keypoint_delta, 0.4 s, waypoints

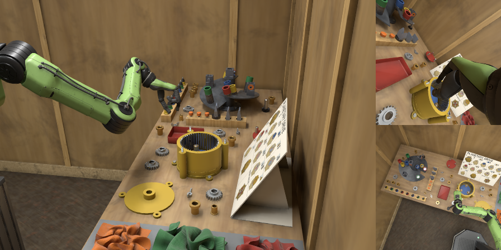R -73 576 1338, 24 94 -24, 96 -19 21, 9, tips 15 29 125, 15 64 126, 6 43 74, -10 40 66. Base. Camera 782, -1 44 90, 100 2 0

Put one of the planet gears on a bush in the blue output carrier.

R457590514512488470511495498t500500500i500500500m500500500r500500500 B500500500
